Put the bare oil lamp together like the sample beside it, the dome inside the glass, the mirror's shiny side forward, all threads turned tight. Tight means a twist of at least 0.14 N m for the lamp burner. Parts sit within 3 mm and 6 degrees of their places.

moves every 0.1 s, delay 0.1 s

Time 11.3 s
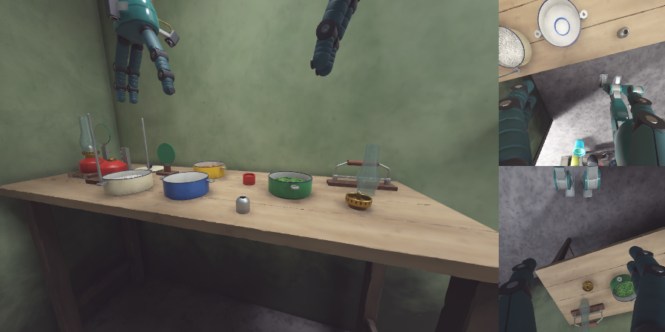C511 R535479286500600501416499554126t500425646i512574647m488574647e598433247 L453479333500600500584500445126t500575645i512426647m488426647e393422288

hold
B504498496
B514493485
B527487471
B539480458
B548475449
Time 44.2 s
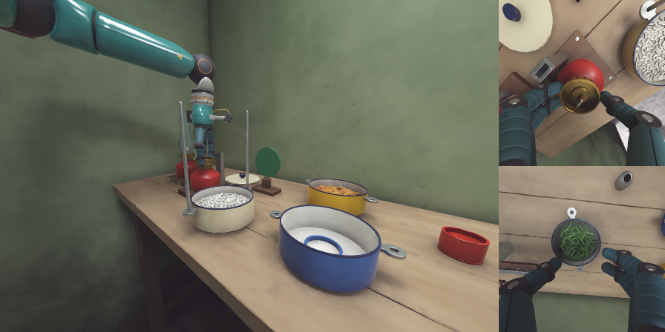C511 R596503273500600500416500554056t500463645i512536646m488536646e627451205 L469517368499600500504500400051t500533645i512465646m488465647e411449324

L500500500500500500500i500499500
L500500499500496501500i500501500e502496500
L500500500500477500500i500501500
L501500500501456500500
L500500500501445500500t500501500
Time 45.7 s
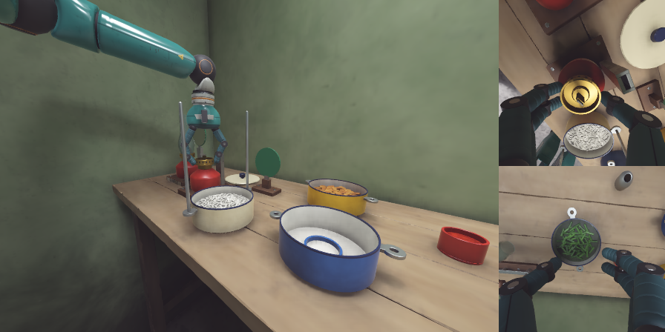C511 R596503273500600500416500554056t500463645i512536646m488536646e627451205 L469518369500600500597501525048t500532645i512466646m488467646e412448324

L500500499499557500500i500513498
L500500499499557500500t500487497i500512498m500511498
L500500499499556500500t500488497m500510498
L500500499499557500500t500489498i500511499
L500500499498556500500t500492499i500508499m500507499e500500500
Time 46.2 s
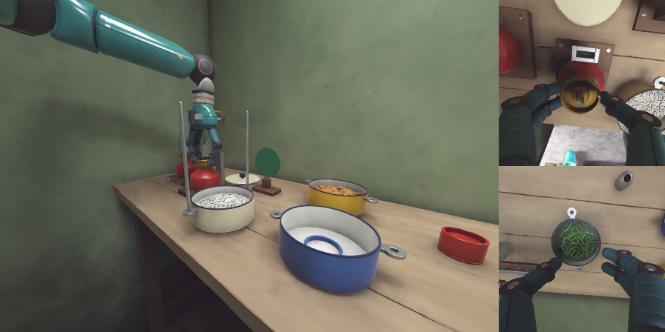C511 R596503273500600500416500554056t500463645i512536646m488536646e627451205 L469518368499600500572501431047t500531645i512466646m488467646e411449324

L501500499498553500500t500497500i500503500m500502500
L501500499499542500500t500501500i500499500m500499500
L501500499500505500500t500502500i500498500m500498500
L502500500500466500500t500503500i500498500m500498500e502496500
L501500500501447500500
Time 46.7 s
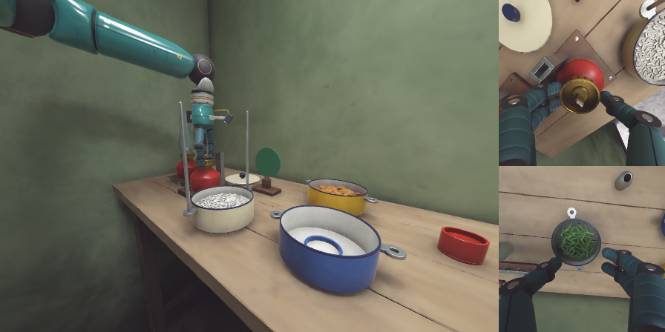C511 R596503273500600500416500554056t500463645i512536646m488536646e627451205 L469518368499600500510500401051t500533645i512464647m488465647e411449324

L501500500501444500500
L500501500501444500500i500501500
L500500501501443500500
L500500501501443500500
L500500501501444500500t500497500i500504500m500504500e501498500
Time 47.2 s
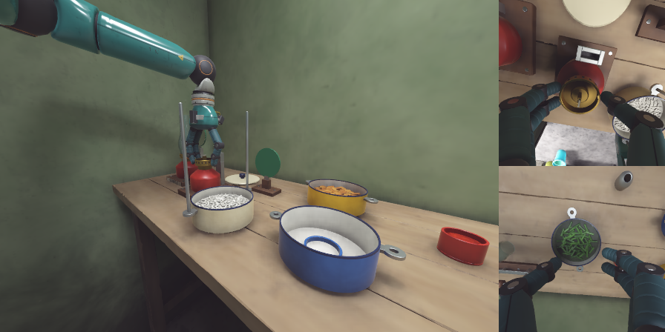C511 R595503273500600500416500554056t500463645i512536646m488536646e627451205 L469518368499600500590500456054t500535645i512464647m488464647e411449324

L500500501501448500500i500505500m500505500
L500499501501458500500t500499500i500501500m500501500
L500500500501495500500t500493499i500505499m500504499
L500500499500534500500t500487497i500510498m500509498
L500500499499553500500t500484496i500513498m500512498e501498500
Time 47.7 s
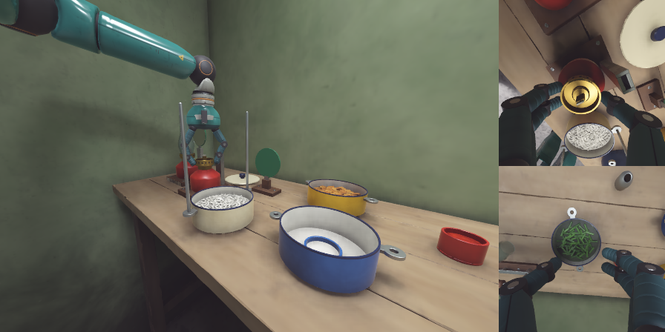C511 R595503273500600500416500554056t500463645i512536646m488536646e627451205 L469518369500600500597500524050t500533645i512466647m488466647e411449324

L500500499499556500500t500486496i500511498m500510498
L500500499499556500500t500486497i500512498
L500500499499556500500t500489498i500510499m500509499
L500500499499557500500t500490498m500508499
L500500499499556500500t500493499i500507499m500506499
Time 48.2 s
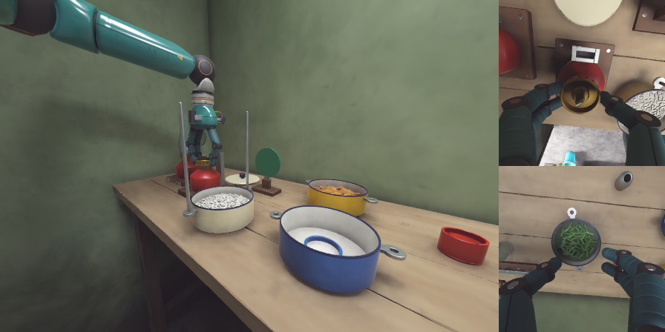C511 R595503273500600500416500554056t500463645i512536646m488536646e627451205 L469518368500600500572500431047t500531645i512467647m488467646e411449324

L500500500498548500500t500498500i500503500m500502500e501499500
L501500500499538500500t500501500i500499500m500499500
L501500499499522500500t500502500i500498500m500498500
Lt500503500i500497500m500497500
L501500500500501500500
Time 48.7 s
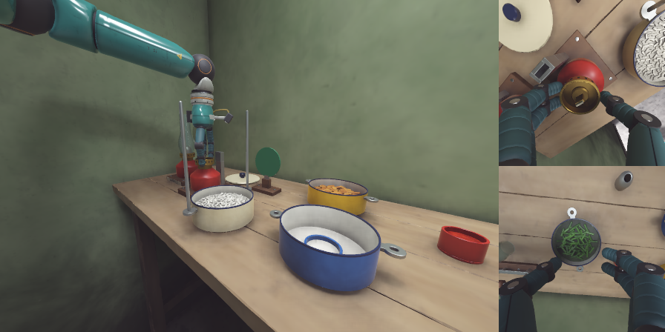C511 R596502273500600500416500554056t500463645i512536646m488536646e627451205 L469517368500600500504500400051t500533646i512465647m488465647e411449324

hold
L500500500500496500500i500501500
L500500500501477500500i500501500
L500500501501456500500
L500500501501445500500t500501500m500501500
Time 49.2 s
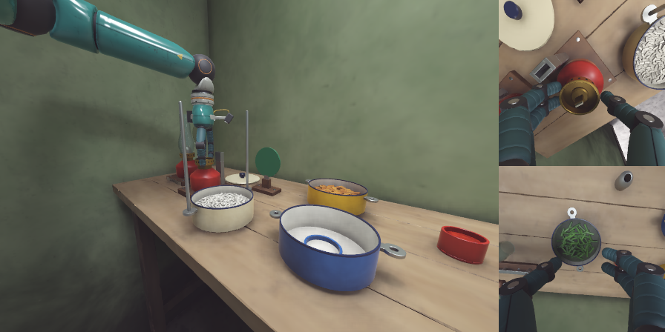C511 R596502273500600500416500554056t500463645i512536646m488536646e627451205 L469517368500600500517500401054t500535646i512464647m488463647e411449324

L501500501501444500500t500502500e501498500
L501500501501444500500
L500500501501444499500
L500501500501443500500e500497499
L500500500502445500500t500496500i500505500m500504500
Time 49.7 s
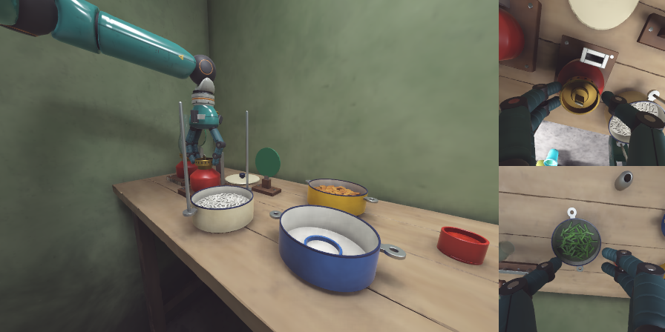C511 R596503273500600500416500554056t500463645i512536646m488536646e627451205 L469518369500600500593500463056t500537646i512464647m488464647e411449324

L500499501501453500500t500497500i500503500m500502500
L500500501501466500500t500491499i500507499m500506499
L501500500500501500500t500487497i500510498m500510498
L501500499499536500500t500484496i500513497m500513498
L500500499499553500500t500487496i500512497m500511498e499499499
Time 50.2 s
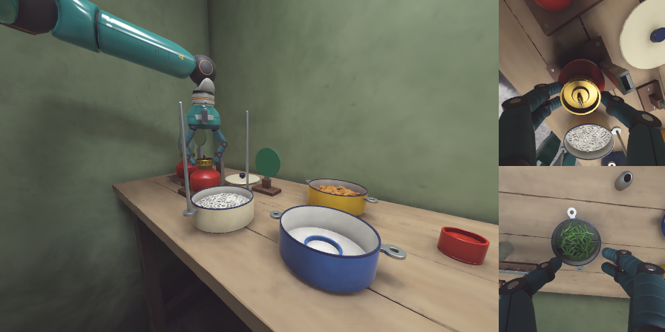C511 R596503273500600500416500554056t500463645i512536646m488536646e627451205 L469518369499600500597501524049t500532645i512466647m488467646e412448324

L500500499499556500500t500486497i500514497m500513498
L500500499499556500500t500488497i500512498m500511498
L500500499499557500500t500489498m500510498
L500500499499557500500t500490498i500511498
L500500499499556501500t500492499i500508499m500507499e500500500
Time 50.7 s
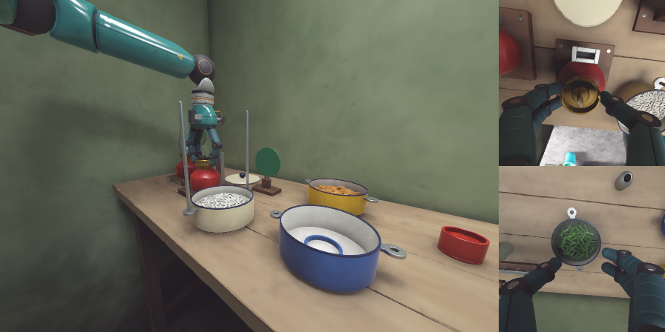C511 R596502273500600500416500554056t500463645i512536646m488536646e627451205 L469518368500600500572500431048t500532645i512467646m488467646e411449324

L501500499499552501500t500497500i500503500m500502500
L501500499499542500500t500501500i500499500m500499500
L501500500500505500500t500502500i500498500m500498500
L501500500500467500500t500503500i500498500m500498500
L501500500500448500500i500498500e502496500
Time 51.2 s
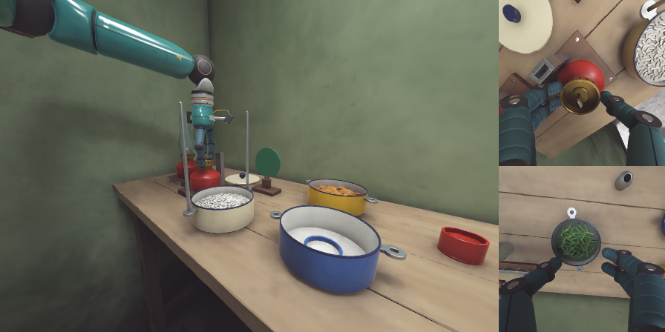C511 R596503273500600500416500554056t500463645i512536646m488536646e627451205 L469518368500600501511501401051t500534645i512465647m488465647e411449324

L500500500501444499500i500499500
L500500501502444500500
L500501501501443500500
L501500501501444499500t500501500
L500500501501444499500t500497500i500504500m500504500e500497499
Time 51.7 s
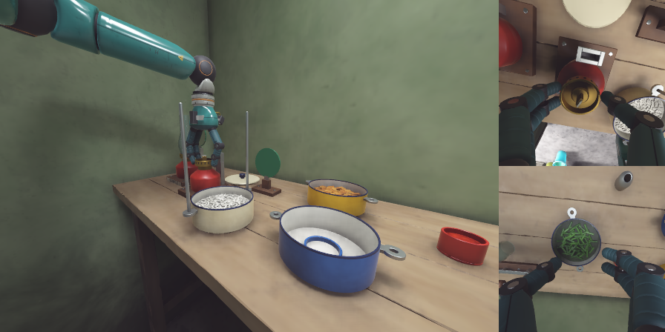C511 R595503273500600500416500554056t500463645i512536646m488536646e627451205 L469518369499600501584501446055t500535646i512464647m488464647e411449324

L499500501501448500500i500505500m500505500
L500499500501458500500t500499500i500501500m500501500
L500500500500495500500t500495499i500504499m500504499
L500500500499534500500t500488497i500508498m500508498
L501500499499553500500t500483496i500513498m500512498
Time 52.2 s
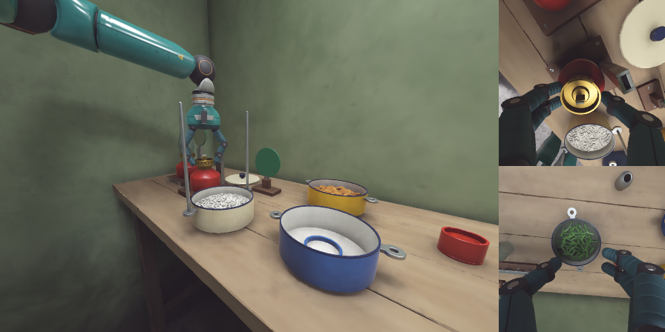C511 R595503273500600500416500554056t500463645i512536646m488536646e627451205 L469518369500600500597500524050t500533645i512466647m488466647e411448324

L501500499499556500500t500486496i500511498m500511498e501498500
L500500499499556500500t500486497i500513498m500512498
L500500499499556500500t500488497i500511498m500511498
L500500499499557500500t500490498i500510499m500510499
L500500499499555501500t500493499i500507499m500507499
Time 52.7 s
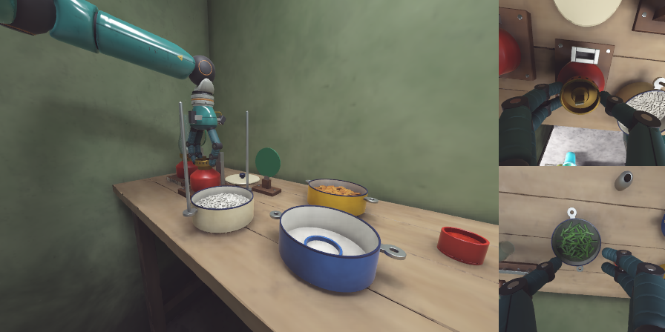C511 R596503273500600500416500554056t500463645i512536646m488536646e627451205 L469518368500600500572500430047t500531645i512467646m488467646e411449324

L500500500499548501500t500497500i500503500m500502500
L500500500499539500500t500501500i500499500m500499500
L501500500500523500500t500502500i500498500m500498500
L500500499500508500500t500502500i500497500m500497500
Lm500498500
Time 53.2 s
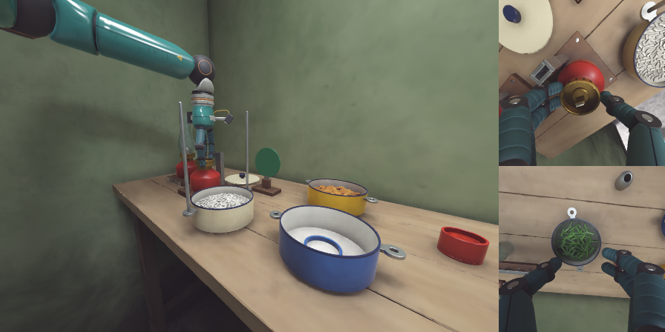C511 R596503273500600500416500554056t500463645i512536646m488536646e627451205 L469518368500600501504501400051t500533645i512465647m488465647e411450324

L499500500
Li500500499
Lt500502500i500501500m500501500
L500500500500487500500t500503500e502496500
L500500501500465500500
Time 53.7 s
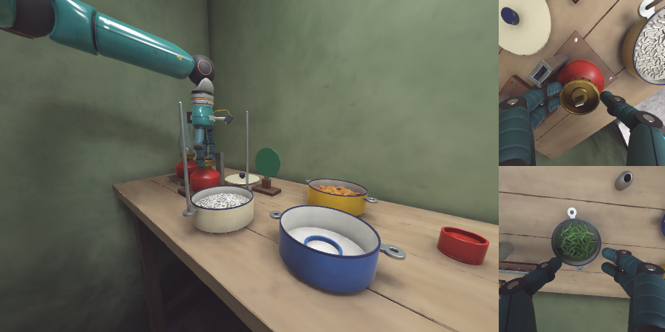C511 R596503273500600500416500554056t500463645i512536646m488536646e627451205 L469518368500600500505500400054t500535646i512464646m488464647e410450324

L501500501500455500500t500495500i500505500m500505500
L501501500500459500500t500495500
L501500500501476500500t500495500i500501500m500505500
L500500499500499500500t500499500i500501500m500501500
L500500499500518500500t500493498i500506499m500506499
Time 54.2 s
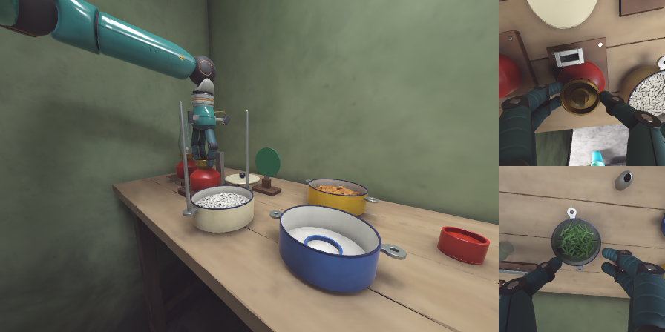C511 R596503273500600500416500554056t500463645i512536646m488536646e627451205 L469518369500600500560500420050t500533646i512466647m488466647e411449324

L500500500500528500500t500487497i500512498m500511498
L500500500500528500500t500482495i500516497m500515497
L499500499499522500500i500515497
L499500499499515500500t500482495i500515497m500515497
L499500500500509500500
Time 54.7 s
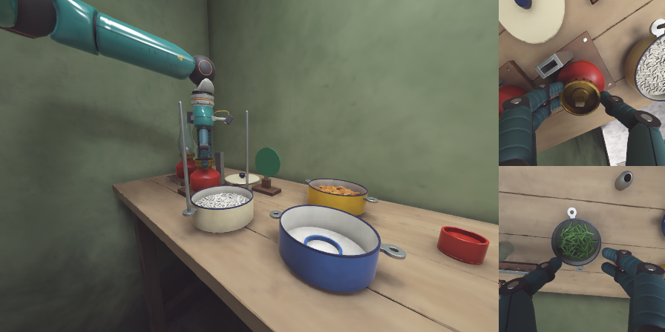C511 R596503273500600500416500554056t500463645i512536646m488536646e627451205 L469518368500600500522500402047t500531645i512468647m488467647e411449324

L500500500500505500500
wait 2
Lt500486497i500511498m500511498
L499499500500500500500t500495499i500504499m500504499
Lt500501500i500499500m500499500
R501500498 L500496500t500502500i500498500m500498500
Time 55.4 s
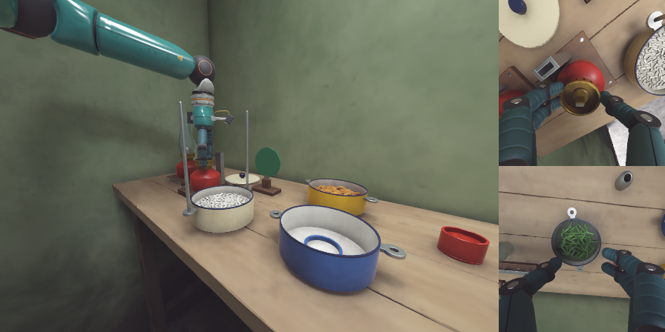C511 R596503273500600500416500554056t500463645i512536646m488536646e627451205 L469518369500600500517500401048t500532645i512467647m488467647e411450324

R506500488 L500485500t500503500i500497500m500497500e500493498
R513500475 L500473500t500504500i500496500m500496500e501490498
R521500461 L502459498500494500500t500506500i500496500m500496500
R526501451 L504448495500486500500t500499500i500501500m500501500
R528501446 L510443489500481500500t500493499i500505499m500505499
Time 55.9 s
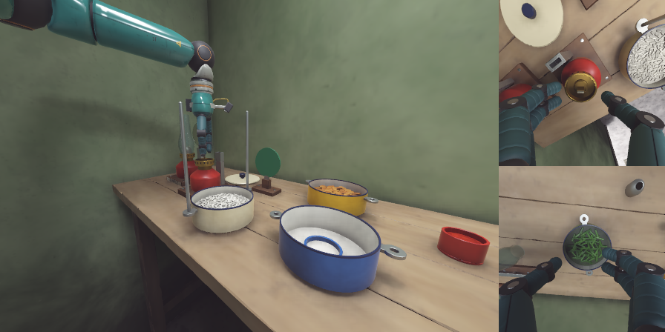C511 R601503263500600500416500554056t500463645i512536646m488536646e628450193 L469507368500600500519500402057t500537645i512463647m488462647e411446323

R527501447 L516444481500478500500t500497500i500503500m500503500
R523500455 L523450472500477500500t500496500i500504500m500504500
R517500467 L528458464500477500500t500502500i500500501m500501500e513482500
R509501483499500501500 L532467459500477500500t500502500
R503500495 L535474455500477500500i500499500m500499500
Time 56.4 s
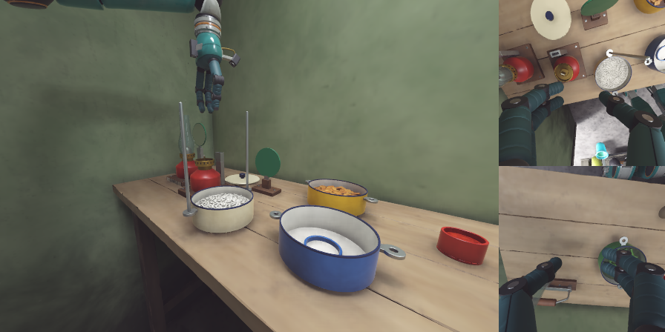C511 R613503238501600501416500554056t500463645i512536646m488536646e621445163 L479480356500600500555500417049t500533645i512467647m488467646e415439323

R501500500 L538482453500477500500
L539486451500476500500
L538490450500477500500e528482502
L538493450500477499500e529481500
L539496451500476499500e534481499
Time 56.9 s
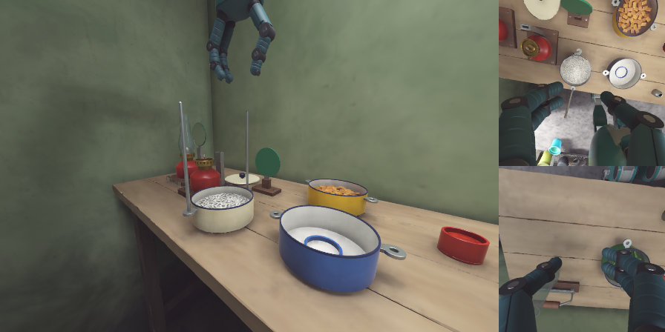C511 R614503236500600500416500554056t500463645i512536646m488536646e620445162 L498470330500600500585500447052t500535645i512466647m488466646e427430324

L539499450500476499500e538482498
L539502450500477499500e541481495
L539505450500477499500e543481492
L539508450500477499500e545483489
L538510451500477499500e546484486
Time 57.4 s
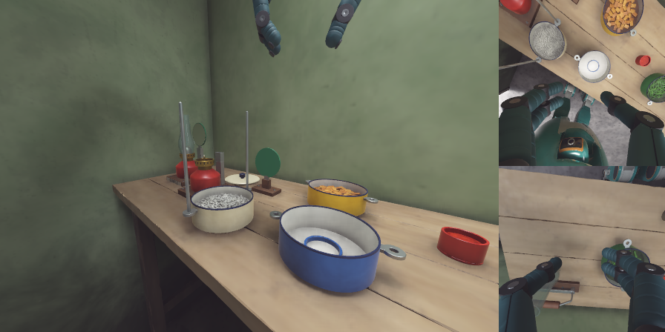C511 R614503236500600500416500554056t500463645i512536646m488536646e620445162 L519470303500600500599500487052t500535645i512466647m488466646e448420322

L537515452500476499500e547486483
L537519453500477499500e547488480
L535526455500477499500e549497482
L533531457500477499500e549507485
L530539462499477498500
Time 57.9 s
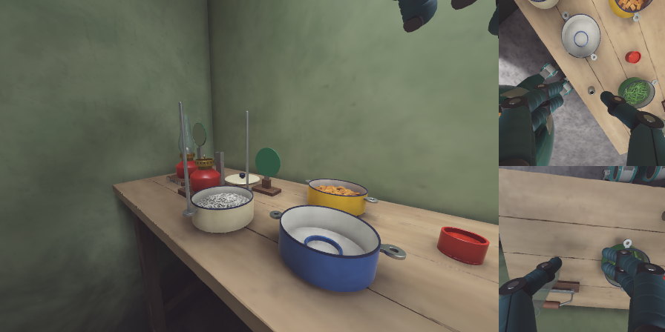C511 R614503236500600500416500554056t500463645i512536646m488536646e620445162 L539479277499600501596501529052t500535645i512466647m488466646e475413312

L526546467499477498500
L520551474500477499500
L515557480500477499500
L511559486500478499500
L506556492500480499500e525516488
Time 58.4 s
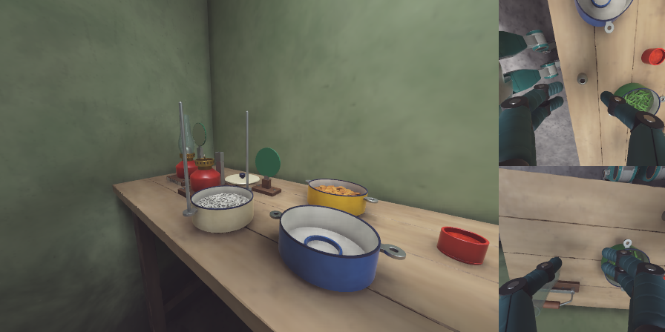C511 R614503236500600500416500554056t500463645i512536646m488536646e620445162 L551501261499600500578501563052t500535645i512466647m488466646e497420303

L503546496500487499500
L501533498500494499500
L500518500
hold
hold
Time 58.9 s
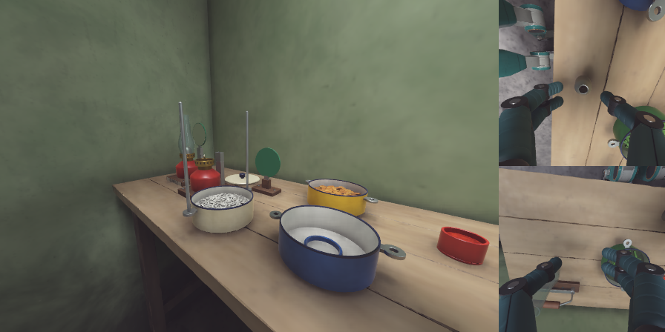C511 R614503236500600500416500554056t500463645i512536646m488536646e620445162 L554526257500600500559500581052t500535645i512466647m488466646e507428299

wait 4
R501500500
hold
hold
hold
L503511500
L506522500t500496500i500504500m500504500
